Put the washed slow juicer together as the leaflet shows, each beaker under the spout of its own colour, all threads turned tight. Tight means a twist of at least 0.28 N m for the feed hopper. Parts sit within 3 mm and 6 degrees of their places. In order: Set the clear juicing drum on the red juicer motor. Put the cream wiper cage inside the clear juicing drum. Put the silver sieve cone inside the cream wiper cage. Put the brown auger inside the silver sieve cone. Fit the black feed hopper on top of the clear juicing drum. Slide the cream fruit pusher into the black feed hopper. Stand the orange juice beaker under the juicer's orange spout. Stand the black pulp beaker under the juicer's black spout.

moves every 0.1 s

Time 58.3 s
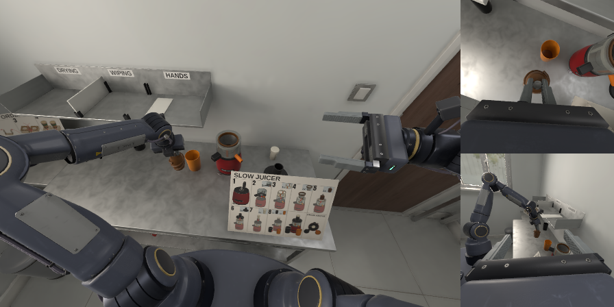C549 R551563317409516537534481592110e574536226 L443634369493593537599501517017e408550286 E506548

L550475508500508499500e508506523
L548476511500507500500
L548477514500507500500
L549479516501508500500
L547482521501508500500
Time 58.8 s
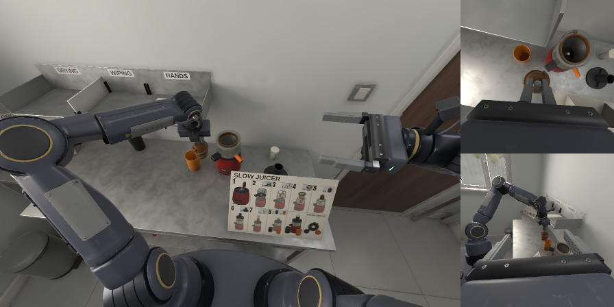C549 R551563317409516537534481592110e574536225 L471621376498593537600501502017e415554301 E506548

L544486526501507499500
L543492532500507499500
L538498536500507500500
L533503540501507500500
L527509540501507500500
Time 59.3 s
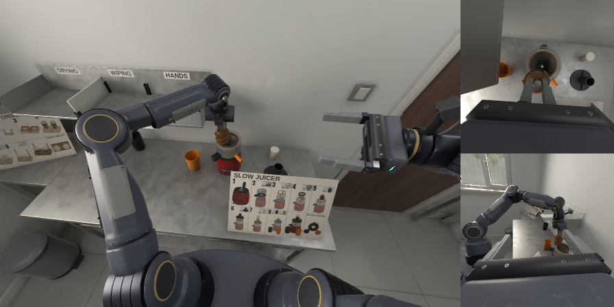C549 R551563317409516537534481592110e574536225 L493619394504593536599501489017e432565321 E506548

L518514533501505500500
L510518523501504499500
L504525511
L499530502
L498529499
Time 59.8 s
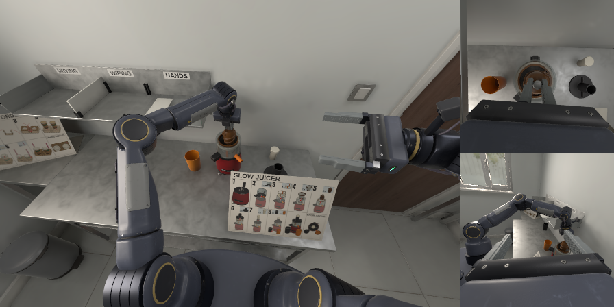C549 R551563317409516537534481592110e574536225 L499632405506593536598500483017e439575329 E506548

L498524499
L499513499
hold
hold
hold
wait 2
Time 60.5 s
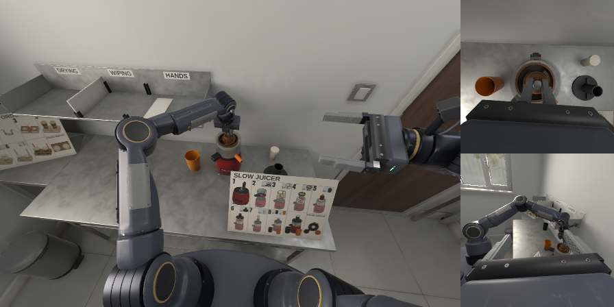C549 R551563317409516537534481592110e574536225 L499639405506593536598500483017e438577330 E506548

L498498498
hold
hold
hold
L499500499
L499502499500501500500
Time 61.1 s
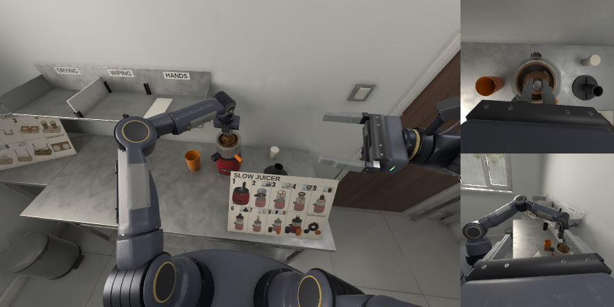C549 R551563317409516537534481592110e574536225 L498639405506593536598500482017e438577330 E506548

L498503499
L499504499501501500500
L499504499
L499504499
L499503499
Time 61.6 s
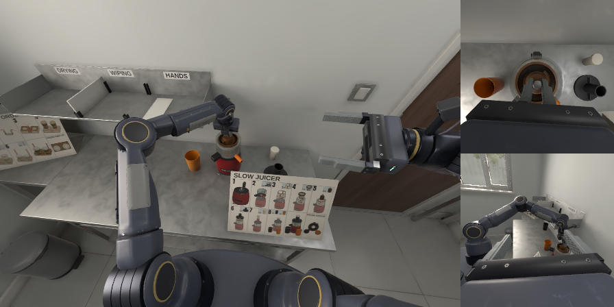C549 R551563317409516537534481592110e574536225 L498642405507593537598500481017e437578330 E506548

L500503499
L499504499
L499504499500500500500
L499504499
L499504499
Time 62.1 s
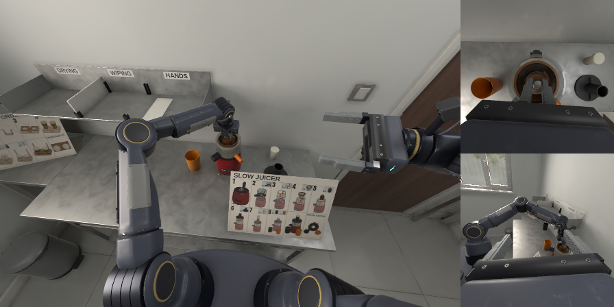C549 R551563317409516537534481592110e574536225 L498645405507593536598500481017e437579331 E506548

L499504499
L499503499
L499503499
L499504499
L499503499
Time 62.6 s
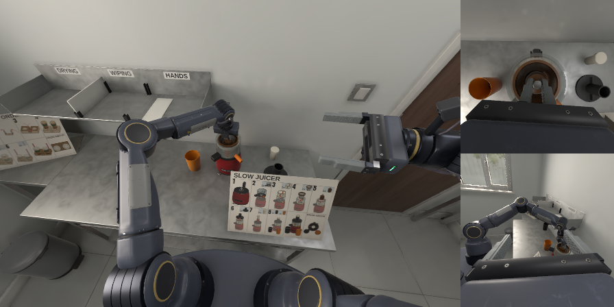C549 R551563317409516537534481592110e574536225 L498647405507593537598500481017e437580332 E506548

hold
hold
L499499499500500500500
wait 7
L499498499500500500525
L499499499
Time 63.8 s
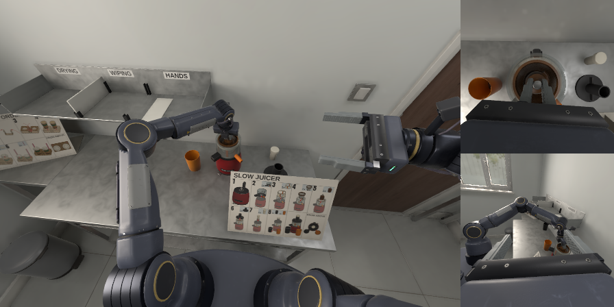C549 R551563317409516537534481592110e574536225 L498647405508593537598499481017e436580331 E506548

hold
hold
hold
hold
hold
L500493496
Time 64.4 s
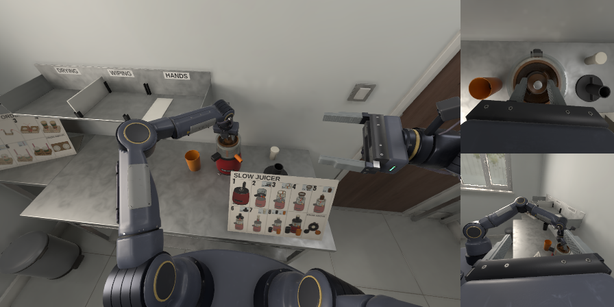C549 R551563317409516537534481592110e574536225 L498647405507593537598500481042e436580331 E506548

L499484492
L494477485500499500500
L488473476499497500500
L481473469499495500500
L475474464499495501500
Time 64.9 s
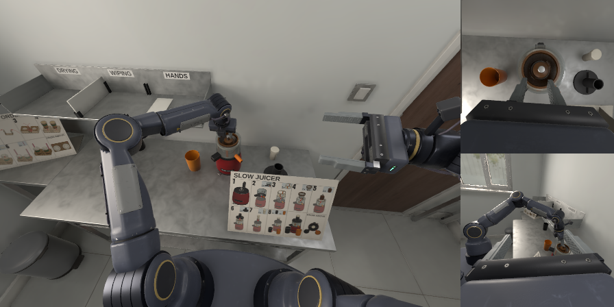C549 R551563317408516537534481592110e574536225 L493635395506593536599500485042e430570324 E506548

L470477464499495501500
L465480465498494500500
L460485469498494500500
L455490473498494500500
L451496478498494500500
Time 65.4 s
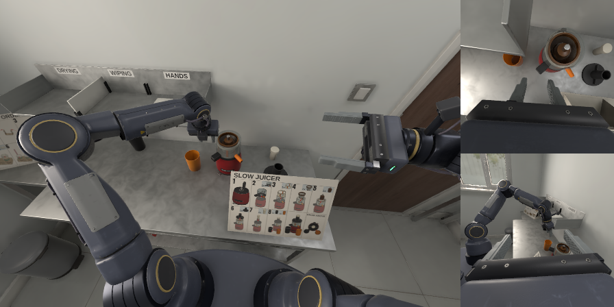C549 R551563317408516537534481592110e574536225 L473626378501594535600500496042e416556305 E506548

L448501483498494500500
L449505488498494500500e481494472
L451507490499494500500e484496476
L458507492499495500500
L469505494499496500500
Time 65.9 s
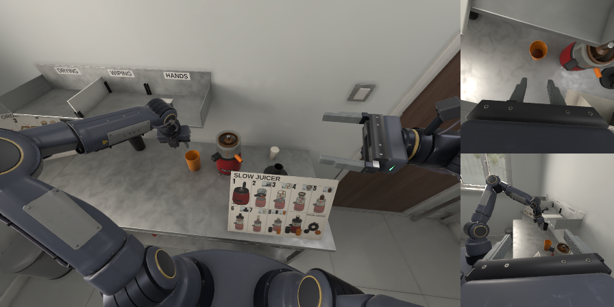C549 R551563317408516537534481592110e575536226 L447629372498595533600500507042e407552290 E506548

L482503496
L493501498
hold
hold
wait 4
B500500501
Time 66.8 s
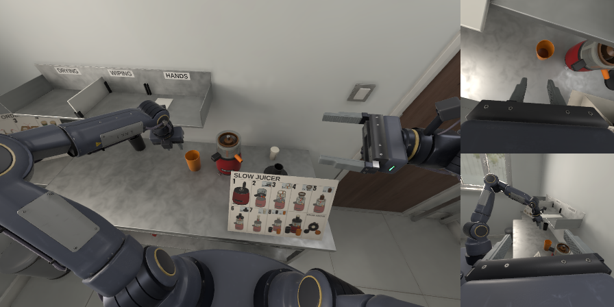C549 R551563317409516537534481592110e574536226 L442630371497595532600500509042e406552288 E506548

L501499498 B499500507
B497499518
B495498530
B493497541
B492496551
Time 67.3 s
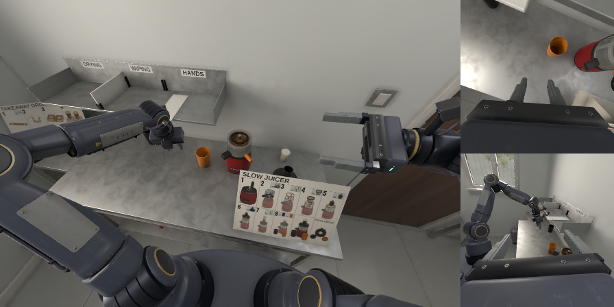C549 R551563317409516537534481592110e574536224 L442630371497595532600500509042e407552290 E506548

B490496559
B489495567
B489495571
B488494576
B488494575
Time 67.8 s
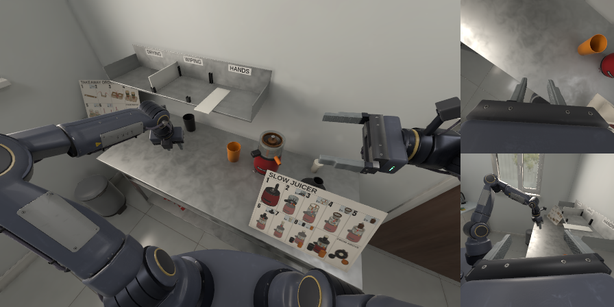C549 R551563317409516537534481592110e574536224 L442630371497595532600500509042e407552291 E506548

L500499499 B488494575
B488495573
B489496568
B490496562
B491496552
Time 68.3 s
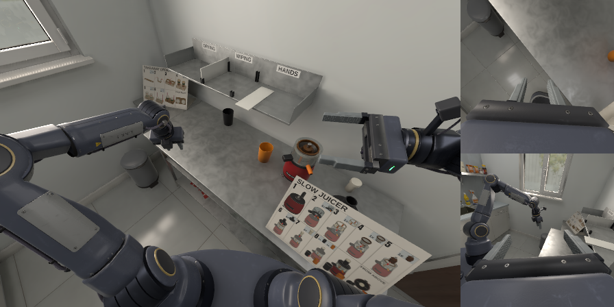C549 R551563317409516537534481592110e574536225 L442630371498595532600500509042e407552290 E506548

B493497542
B495498530
B497499520
B499499508
hold
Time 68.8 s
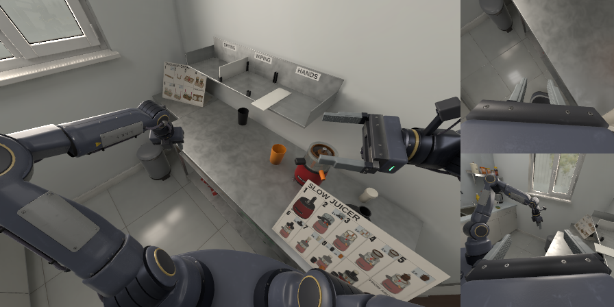C549 R551563317409516537534481592110e575536226 L442630371498595532600500509042e406552288 E506548

hold
hold
hold
E491499
E467498
E435495
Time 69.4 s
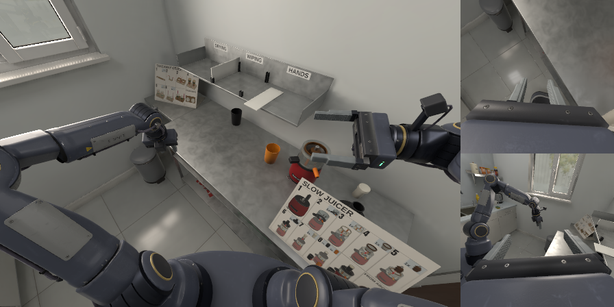C548 R544563321406516530527481594110e575536231 L432630366495595532599500516042e401552280 E502548

E406493
E394492
E401493
E428495
hold
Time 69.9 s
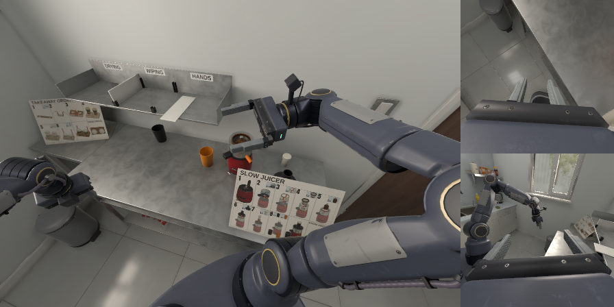C546 R495564331403516482479481596110e565537266 L375631317481595525579500561042e389553227 E473546

hold
hold
hold
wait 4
R500500502500501500500
R497501509500504500500
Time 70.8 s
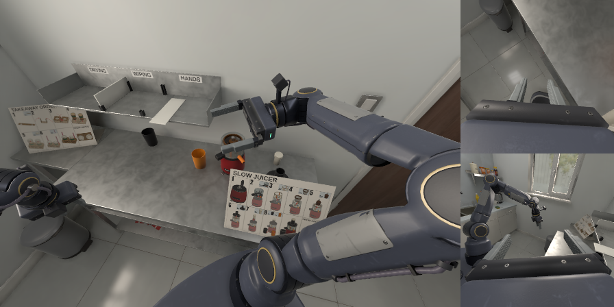C546 R492564331404516479476481595110e563537268 L372631313480595525577500564042e389553223 E471546

R495503516500507500500
R494505522500509500500
R493506528500511500500
R493508535500514500500
R495511541500517500500e493498512
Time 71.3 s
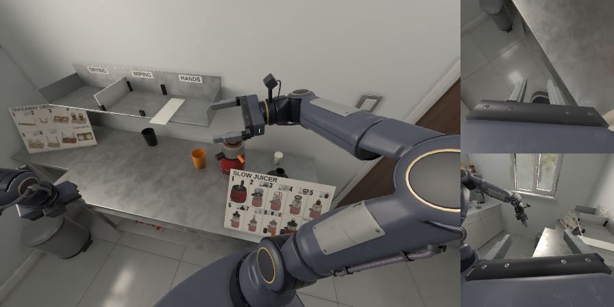C546 R488567345401517497494481598110e562536273 L372631313480595525577500564042e389553223 E471546

R497514547499519499500e492498514
R501518553498521498500e495499517
R505521556498523498500e497500519
R511525557497525497500
R518531559496527496500
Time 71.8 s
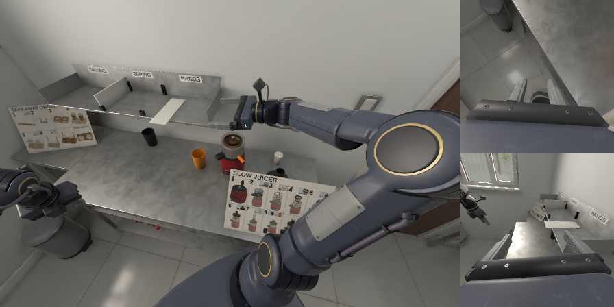C546 R489579375409521536533485593110e559536283 L372631313480595525577500564042e389553223 E471546

R525534557495528496500
R532539554493529495500e503506522
R540545549491530493500e506508523
R547548542489529492500e507509522
R551551535488529492500e508510523
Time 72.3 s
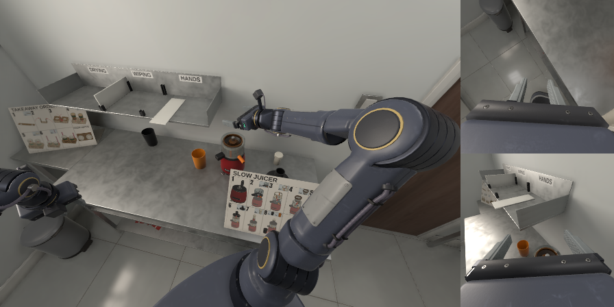C546 R507602403441538572574490566110e561540296 L372631313480595525577500564042e389553223 E471546

R556552527487529492500e511512522
R558551516485528492500e513513519
R560551507483527492500e515515518
R559548499482525493500e517516516
R558546491481524494500e520518514
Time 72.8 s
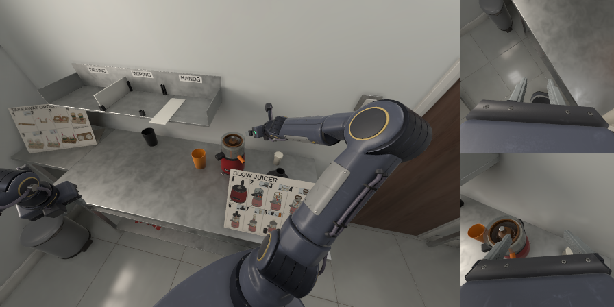C546 R539630411488566574597491524110e569547306 L372631312480595525577500564042e389553223 E471546

R553541484480521496500e521518512
R546536478480518498500e521518509
R538531475480516500500e521518506
R531526473481514502500e520517503
R525522471482511504500e520516501
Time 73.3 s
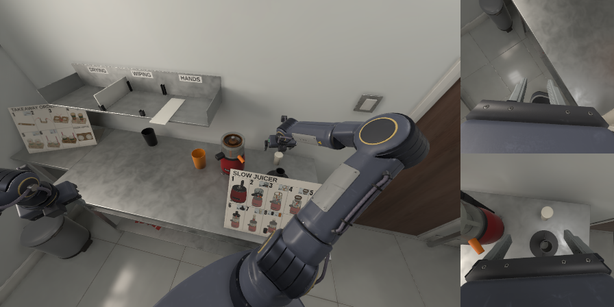C546 R562650399510589544599493493110e580557310 L372631312480595525577500564042e389553223 E471546

R519516473484508505500e518514499
R514512476486506505500e515513499
R509508479488505505500e512511499
R506505483491504504500e509508499
R504503488494502503500e506506499
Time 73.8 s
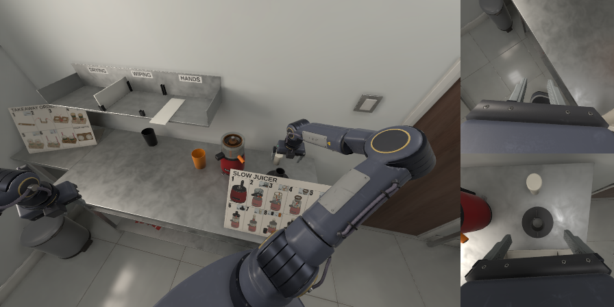C546 R569656387505598520599499483110e588563309 L372631313480595525577500564042e389553223 E471546

R502501493e504504500
R500500497
R500499498500500500500
hold
hold
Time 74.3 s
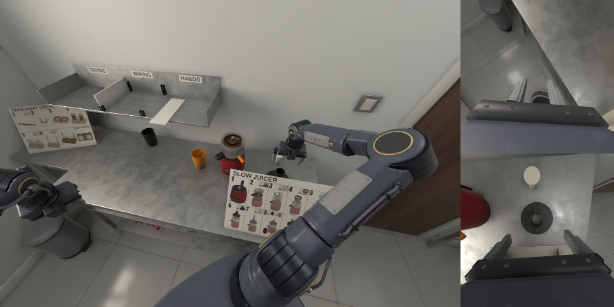C546 R570657385503598517598500482110e589564308 L372631313480595525577500564042e389553223 E471546

hold
hold
hold
R500498499
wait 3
R500509499500500500478
R500520500
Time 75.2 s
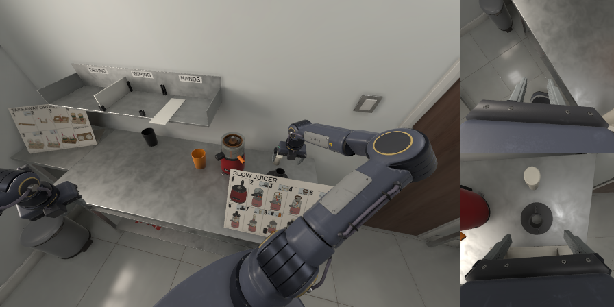C546 R570658385503598517598500482110e590565309 L372631313480595525577500564042e389553223 E471546

R500529502
R500533503500501500500
R500528503
R501519502500500500500
R501509500
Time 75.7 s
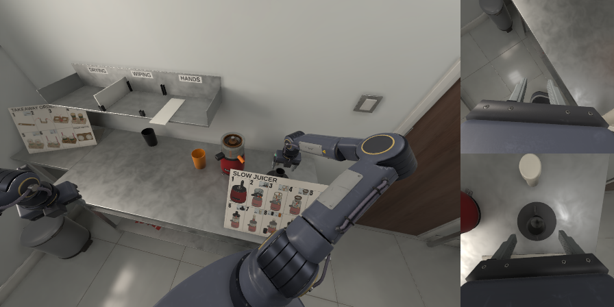C546 R570673387503599517598500482088e592573315 L372631313480595525577500564042e389553223 E471546

R500503499
hold
hold
R499508502
R498517504501500500500
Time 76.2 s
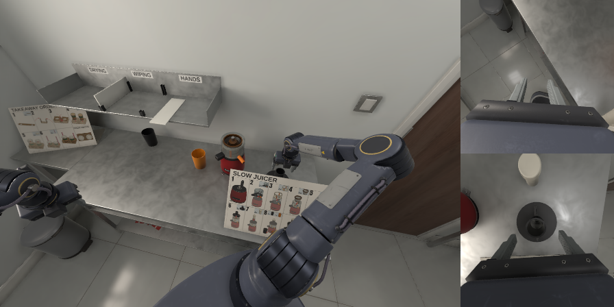C546 R570676388503599517598500482088e592575317 L372631313480595525577500564042e389553223 E471546

R499522505
R501522504
R501522503
R500521502
R500517502
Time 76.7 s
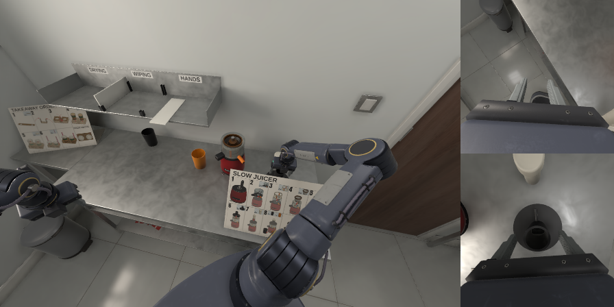C546 R570688390503598517598500482088e592583323 L372631313480595525577500564042e389553223 E471546

R501511501
R500505500
hold
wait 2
R500499499500500500460
R500499499500500500460
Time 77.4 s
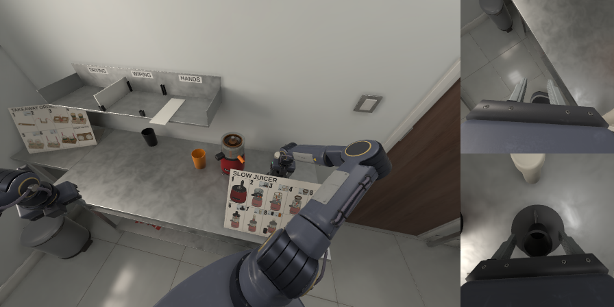C546 R570692391503598517598500482088e593586324 L372631312480595525577500564042e389553223 E471546

R500499499500500500460
hold
R500499499500500500460
R500499499500500500460
R500499499500500500490
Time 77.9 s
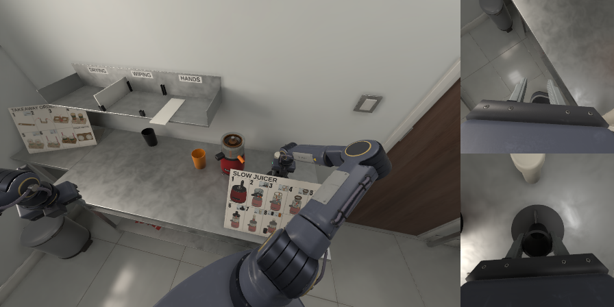C546 R570692391503598517598500482051e592586324 L372631312480595525577500564042e389553223 E471546

R500499499500500500490
R500499499500500500490
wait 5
R500488499
R498476500e501489492
R494464503
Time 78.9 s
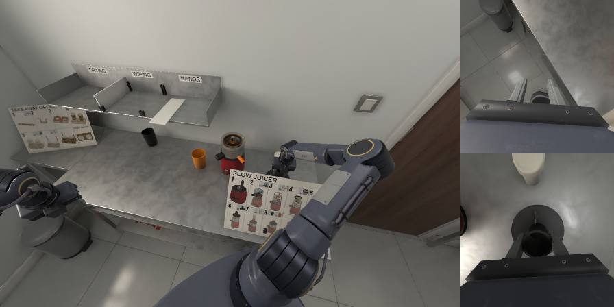C546 R569687391503598517598500482051e593583322 L372631312480595525577500564042e389553223 E471546

R491456506500499500500
R487452509500494500500
R484451511501489500500
R483452513501485500500
R483454514500483500500
